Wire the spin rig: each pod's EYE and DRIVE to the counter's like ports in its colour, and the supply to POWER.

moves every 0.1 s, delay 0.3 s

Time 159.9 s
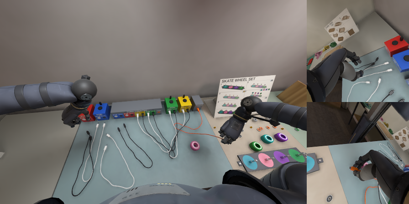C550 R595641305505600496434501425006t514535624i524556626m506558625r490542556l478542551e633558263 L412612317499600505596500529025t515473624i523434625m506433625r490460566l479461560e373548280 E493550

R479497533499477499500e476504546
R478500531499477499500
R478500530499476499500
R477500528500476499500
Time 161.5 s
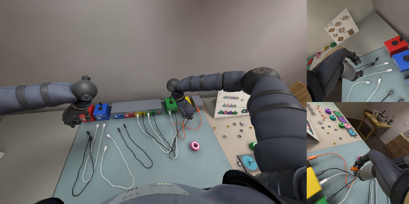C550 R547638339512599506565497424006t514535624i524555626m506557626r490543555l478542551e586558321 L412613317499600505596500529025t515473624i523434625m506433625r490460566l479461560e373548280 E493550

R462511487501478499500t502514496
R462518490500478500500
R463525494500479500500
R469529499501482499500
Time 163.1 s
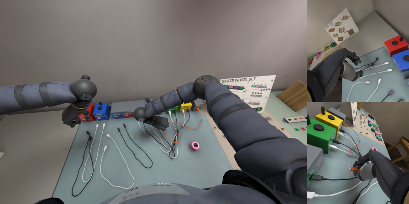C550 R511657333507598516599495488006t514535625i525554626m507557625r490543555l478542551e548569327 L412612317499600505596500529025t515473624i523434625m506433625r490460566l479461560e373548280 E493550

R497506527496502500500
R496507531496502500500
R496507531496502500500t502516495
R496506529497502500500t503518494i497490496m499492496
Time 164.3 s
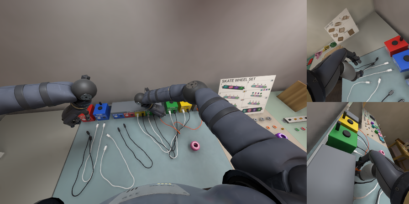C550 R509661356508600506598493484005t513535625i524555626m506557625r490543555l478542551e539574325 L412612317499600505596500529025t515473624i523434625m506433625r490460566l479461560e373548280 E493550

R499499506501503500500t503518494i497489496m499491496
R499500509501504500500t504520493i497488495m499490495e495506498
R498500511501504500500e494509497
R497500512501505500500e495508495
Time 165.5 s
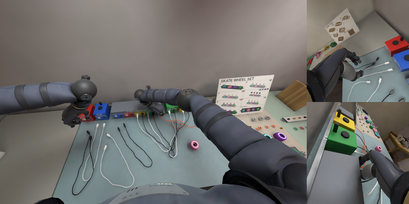C550 R507662361509600504595493469002t507544622i526556627m506566628r490543555l478542551e532582324 L412612318498600506596500529025t515473624i523434625m506433625r490460566l479461560e372548282 E493550

R495498519e485503495
R495498520500501500500e488502496
R496499520500500500500t511508497m500478492
hold
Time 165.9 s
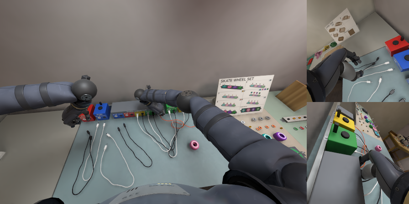C550 R507662362509600505594493467001t505546621i526557627m506568629r490543555l478542551e532583323 L412612318498600506596500529025t515473624i523434625m506433625r490460566l479461560e372548282 E493550

hold
hold
R494499519
R492499518
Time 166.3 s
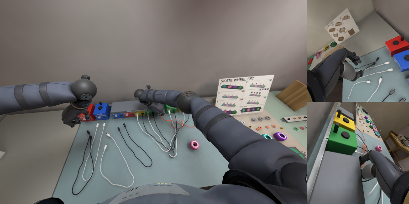C550 R507662362509599505594493468000t505548620i526557627m506569629r490543555l478542551e533584323 L412611318498600506596500529025t515473624i523434625m506433625r490460566l479461560e372548282 E493550

R491500518
R498504506499500500500
hold
hold
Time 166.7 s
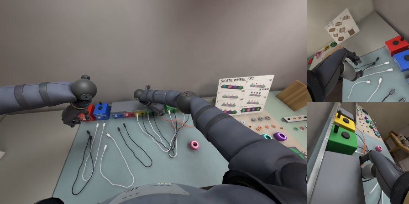C550 R506662362509599506594493468000t506553618i526557627m506571630r490543555l478542551e532584323 L411611318498600506596500529025t515473624i523434625m506433625r490460566l479461560e372548282 E493550

R496502508
hold
R496503507
R496502504
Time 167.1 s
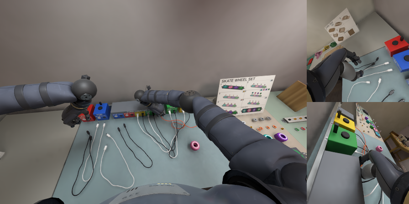C550 R508662360509599507595493469000t507550619i526555626m507568629r490543555l478542551e536584323 L412612317499600506596500529025t515473624i523434625m506433625r490460566l479461560e373548281 E493550

R497502500
R497502497
R497502493e503505499
R498502489
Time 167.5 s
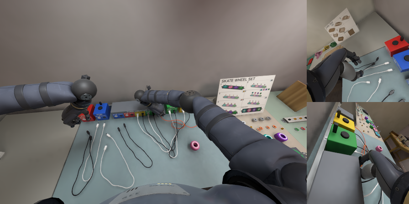C550 R508662360510599507595493469000t508550620i526555626m507567629r490543555l478542551e536584323 L412612317499600505596500529025t515473624i523434625m506433625r490460566l479461560e373548281 E493550

R500501484499499500500
R503497480501499500500t505510497i497493498m499491496
R504495477502497500500t505509497i498496498m499494497e517492505
R504494476502495500500t505511496i498495498m499494497e515487506
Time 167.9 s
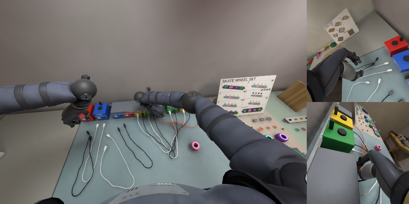C550 R508662355509599506595493468000t511542623i524551625m507556625r490543555l478542551e539585321 L412612317499600505596500529025t515473624i523434625m506433625r490460566l479461560e373547279 E493550

R504494476502494500500t506513495i498494498m500494497e511488506
R503495476503494500500t506514495i498493498m500493497
R502495478503494500500i498493497
R502495481502495500500
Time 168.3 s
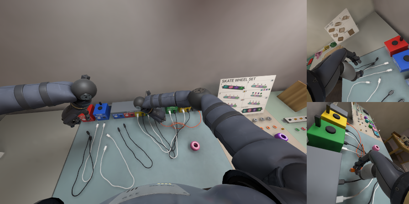C550 R509660345509599510596494474000t511541623i524550625m506554624r490543555l478542551e546582323 L412612317499600505596500529025t515473624i523434625m506433625r490460566l479461560e373547280 E493550

R502496485501497500500t505511496i498495498m500496498e503493502
R502498489t505509497i499496498m500497498e498489503
R500499494500499500500e497492502
R500499497
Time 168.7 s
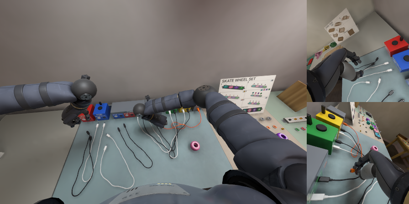C550 R510658336507599515598495482000t511541623i524549625m506553624r490543555l478542551e550580325 L412612317499600505596500529025t515473624i523434625m506433625r490460566l479461560e373548280 E493550

hold
hold
R500500500
hold
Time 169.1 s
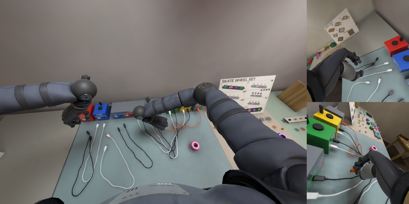C550 R511658334507599515598495483000t511541623i524550624m506553624r490543555l478542551e550577325 L412612317499600505596500529025t515473624i523434625m506433625r490460566l479461560e373548280 E493550

hold
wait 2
R506502504498503500500
R513505509495507501500
R517509512491512502500
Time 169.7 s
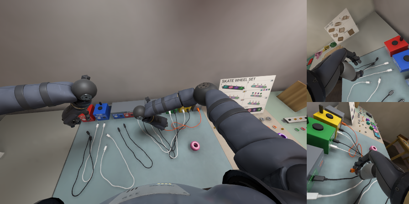C550 R510658334507599515598495483000t511541623i524550624m506553624r490543555l478542551e550577325 L412612317499600505596500529025t515473624i523434625m506433625r490460566l479461560e373548280 E493550

R517513512489515503500
R513517510489515503500
R507519506491513503500t505511496m500496498
R502515502495508503500t505512496i498494498m500495498
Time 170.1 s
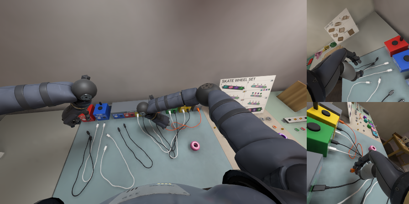C550 R515660337507600507596495473000t511541623i524550624m506553624r490543555l478542551e554578325 L412612317499600505596500529025t515473624i523434625m506433625r490460566l479461560e373548280 E493550

R501510500497504502500t505514495
R501505500t505511496i498495498m499496498
R500505499500501500500t505513495i498494498m499495498
Rt505514495
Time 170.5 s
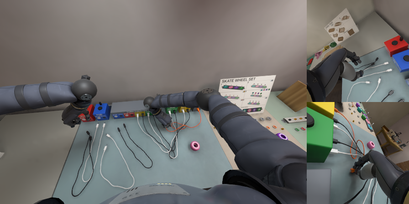C550 R518667339502600492590494456000t512541623i524550625m506553624r490543555l478542551e555583323 L412612317499600505596500529025t515473624i523434625m506433625r490460566l479461560e373548279 E493550

Ri498494497
hold
Rt504510496i498496498m500497499
Rt501504499i499499500m500499500
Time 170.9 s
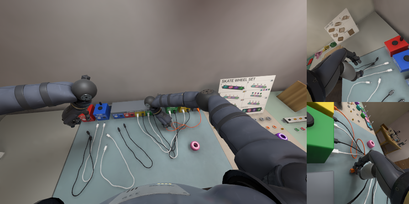C550 R519668340502600491589495454000t511541623i524549625m506552623r490543555l478542551e555584323 L412612317499600505596500529025t515473624i523434625m506433625r490460566l479461560e373548280 E493550

Rt500499500i500501501m500501500
Rt500498500i500502500m500502500
Rt500496500i500503500m500504500
Rt500495500i500505500m500505501
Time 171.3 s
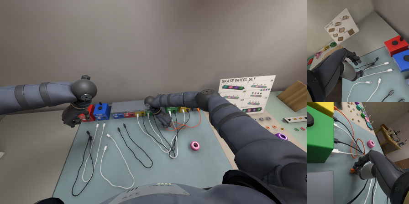C550 R519668340502600491589495454000t511541623i524550625m506552623r490543555l478542551e555584323 L412612317499600505596500529025t515473624i523434625m506433625r490460566l479461560e373548280 E493550

Rt502485501i501517500m500516502r500498504l500499504
Rt503482502i501518500m501519503l500499503
Rt504483501i499513500m501520503r500498507l501498506
Rt502496501i499503501m501508502r500499504l500500503
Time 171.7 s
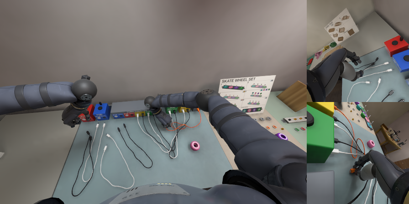C550 R519668339502600491589495454000t511540622i524553625m505553622r490543555l478542551e555584323 L412612317499600505596500529025t515473624i523434625m506433625r490460566l479461560e373548280 E493550

Rt501503500i499498500m500498500l500500503
Ri500497500m500494500r500500502l500500502
R500498499m500493500
R500494497500499500500i500499500m500495500r500500502
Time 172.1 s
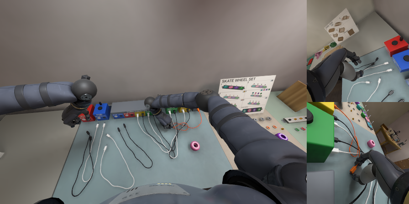C550 R519669339502600491589494454034t515522624i524569625m506574625r490541562l478540556e555584323 L412612317499600505596500529025t515473624i523434625m506433625r490460566l479461560e373548279 E493550

R500490494501497500500m500496500r500500502l501500501
R500489492504491500500m500499499
R500489492506485500500i500501500m500501500
R499490492507484501500l500499501
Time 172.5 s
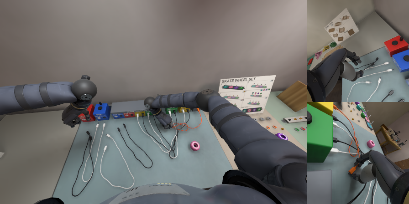C550 R518668338502600491589494455025t515526624i524566625m506567626r490541564l478540558e555584323 L412612317499600505596500529025t515473624i523434625m506433625r490460566l479461560e373548280 E493550

R500492493506486501500
R500494495504490500500
R500496497503493500500
R500497499
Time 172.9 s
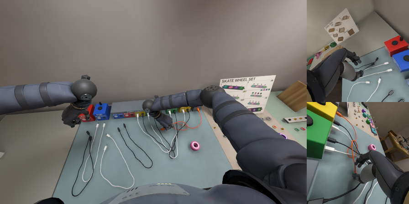C550 R518664336502600498595497470024t515527624i524566625m506566625r490541566l479540559e559579324 L412612317499600505596500529025t515473624i523434625m506433625r490460566l479461560e373548280 E493550

R500499499500499500500
hold
hold
R500500500
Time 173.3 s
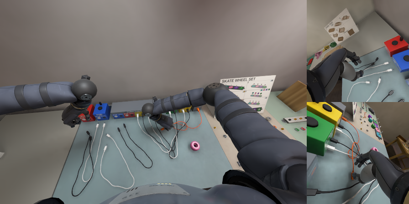C550 R518661334501600505599500483025t515527624i524567625m506566625r490541566l479539560e560577325 L412612317499600505596500529025t515473624i523434625m506433625r490460566l479461560e373548280 E493550

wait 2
R500498500500493500500
R500496500500486500500
R501496500500479500500
R502495500500474500500
R503495499500472500500
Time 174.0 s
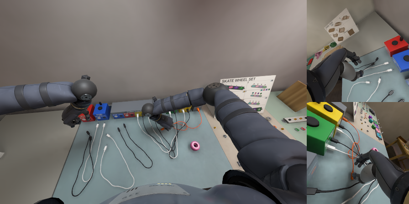C550 R518661334501600505599500485025t515527624i524567625m506566625r490541566l479539560e560576325 L412612317499600505596500529025t515473624i523434625m506433625r490460566l479461560e373548280 E493550

R503496500500472500500
R502497500500472500500
R503497500500473500500
R503497500500473500500
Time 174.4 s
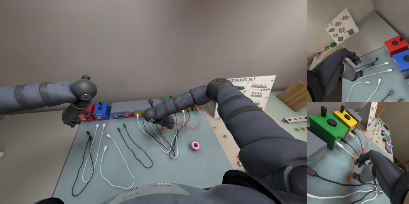C550 R519659334499600505597500525025t515527624i524567625m506566625r490541566l479539560e562571326 L412612317499600505596500529025t515473624i523434625m506433625r490460566l479461560e373548280 E493550

R503497500500472500500
R503497500500472500500
R503497500500472500500
R503499499500472500500e522495495
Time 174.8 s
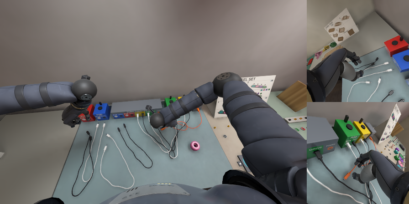C550 R520658334497600504581500558025t515527624i524567625m506566625r490541566l479539560e566565327 L412612317499600505596500529025t515473624i523434625m506433625r490460566l479461560e373548280 E493550

R503501499500473500500e531502492
R502503499500476500500e529506491
R500505500500479501500e523507491
R497508499500487501500e513510494
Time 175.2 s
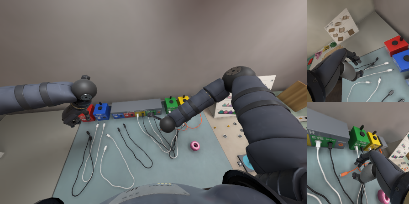C550 R521656334496600503549500587025t515527624i524567625m506566625r490541566l479539560e573560326 L412612317499600505596500529025t515473624i523434625m506433625r490460566l479461560e373548280 E493550

R496510499500495500500e506512497
R497508499500498500500
R498504500
hold
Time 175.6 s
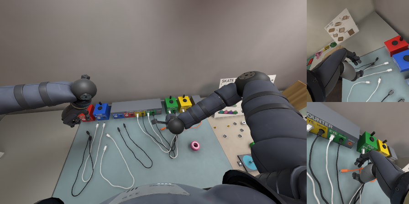C550 R521658334495600501516500599025t515527624i524567625m506566625r490541566l479539560e583563322 L412612317499600505596500529025t515473624i523434625m506433625r490460566l479461560e373547280 E493550

hold
hold
hold
hold
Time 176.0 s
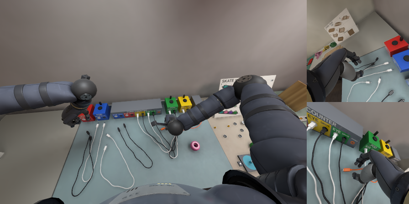C550 R520661334495600501513500599025t515527624i524567625m506566625r490541566l479539560e583566322 L412612317499600505596500529025t515473624i523434625m506433625r490460566l479461560e373547280 E493550

R500500501
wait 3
R494504500500494500500
R489508500500488500500e499507499
R490511500500489500500e502515496
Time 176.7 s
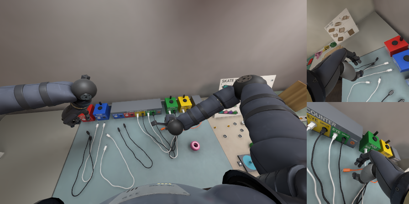C550 R520661334495600501513500599025t515527624i524567625m506566625r490541566l479539560e583566322 L412612317499600505596500529025t515473624i523434625m506433625r490460566l479461560e373548280 E493550

R494513500501493500500e502514497
R498513500e496508500
R499512500500499500500e491502503
R500509500e491498504
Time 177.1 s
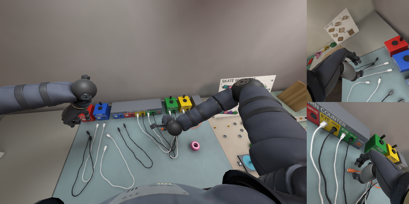C550 R516665334495600500500500600025t515527624i524567625m506566625r490541566l479539560e583569321 L412612317499600505596500529025t515473624i523434625m506433625r490460566l479461560e373547280 E493550

R500505500e493498503
R500502500e496497502
Rm500501500
hold
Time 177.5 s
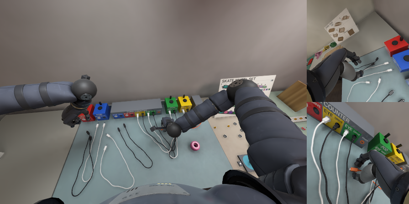C550 R516669334495600500498500600025t515527624i524567625m506566625r490541566l479539560e580570322 L412612317499600505596500529025t515473624i523434625m506433625r490460566l479461560e373548280 E493550

hold
Rt500503500i500496500m500497500
Rt500504500m500496500
Ri500496500
Rt500504500i500495500m500496500
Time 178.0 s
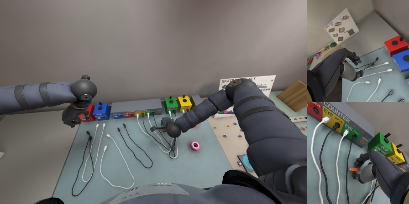C550 R516670334495600501498499600024t515527624i524567625m506566625r490541566l479539560e579570323 L412612317499600505596500529025t515473624i523434625m506433625r490460566l479461560e373548280 E493550

Rm500496500
Rt500504500i500495500m500496500
Rt500504500i500495500m500496500
Rt500504500i500495500m500496500
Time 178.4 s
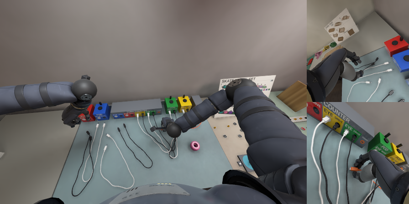C550 R516670334495600500498500600015t515531624i524561625m506561625r490541566l479539560e579570323 L412612317499600505596500529025t515473624i523434625m506433625r490460566l479461560e373548280 E493550

Rt500505500i500495500m500496500
Rt499500500i499500500m500495500
Rt500505499i499497499m500499500
Rt501513496i498493497m500495497r500500498l500501498
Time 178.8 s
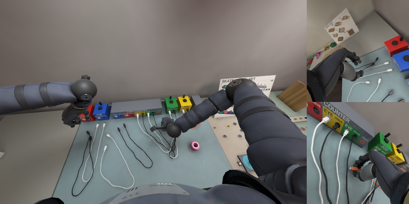C550 R516670334495600500498500600008t515533625i524556626m506557625r490541566l479539560e579570323 L412612317499600505596500529025t515473624i523434625m506433625r490460566l479461560e373548280 E493550

Rt501520493i498490496m499493496r500500497l501500497
Rt502520493i498490496m499492496l501501497
Rr500500497l501501497
Rr500500497
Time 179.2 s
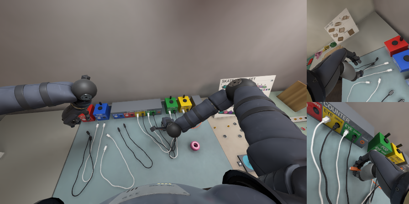C550 R516670334495600500498500600006t515534625i524555626m506555625r490541565l478539559e579570323 L412612317499600505596500529025t515473624i523434625m506433625r490460566l479461560e373548280 E493550

Rl500500498
Rr500500497l500500498
hold
Rr500501497l500501498
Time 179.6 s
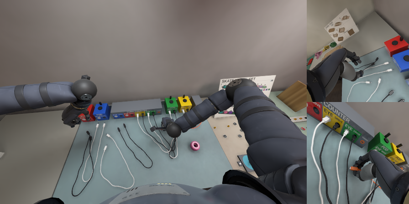C550 R516670334495600500498500600005t515535624i524555625m506555625r490541561l479540555e579570323 L412612317499600505596500529025t515473624i523434625m506433625r490460566l479461560e373548280 E493550

R501500501
R508499503e497489503
R515497505r499501498l500501498e489472508
R517493507e489465508
R516490507e500475502
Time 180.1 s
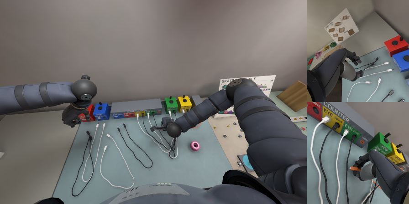C550 R516670334495600500498500600005t515535624i524555625m506555625r491541557l479541552e579570323 L412612317499600505596500529025t515473624i523434625m506433625r490460566l479461560e373548280 E493550

R512486504t502516494i498491497m500494497r500501500e511485497
R507483502t501514496i499492498m500495498r500501500e517489495
R503488501
hold
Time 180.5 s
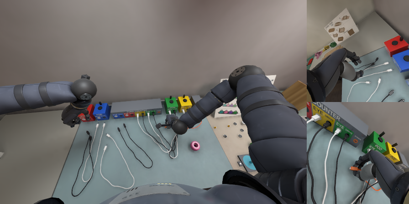C550 R524666337495600500498499600005t515535624i524555625m506555625r490542556l478542551e577558325 L412612317499600505596500529025t515473624i523434625m506433625r490460566l479461560e374547279 E493550

hold
hold
R499493500500503500500e507500498
R499486500500508501500e513504495
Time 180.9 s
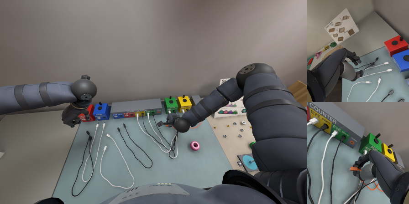C550 R525662337495600500498499600005t515534625i525555626m506555625r490543556l478542551e581555323 L412612317499600505596500529025t515473624i523434625m506433625r490460566l479461560e373548280 E493550

R499487499500514501500e513514494
R498490498501520501500e510523495
R496493498501523502500e502526497
R495494498501523502500t502516495i497492497m500494497
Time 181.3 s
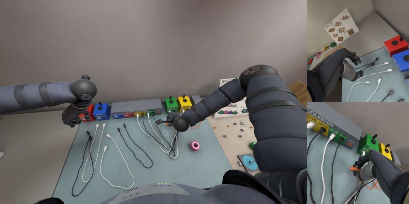C550 R524659337494600501507499600005t515534625i525555626m506555625r490543556l478542551e584556322 L412612317499600505596500529025t515473624i523434625m506433625r490460566l479461560e373548280 E493550

R495495497501523501500t502515495
R494497497501523501500i498492497
R494498497501523501500e480511505
R494499497502523501500e479507506
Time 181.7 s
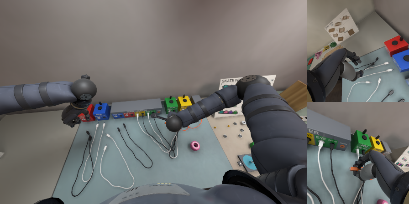C550 R523655336493600504540499592005t515534625i524555626m506555625r490543556l478542551e585565321 L412612317499600505596500529025t515473624i523434625m506433625r490460566l479461560e373547279 E493550

R494500497502523501500
R493499497501523501500
R493500497501523501500
R494500498502523500500e481509502
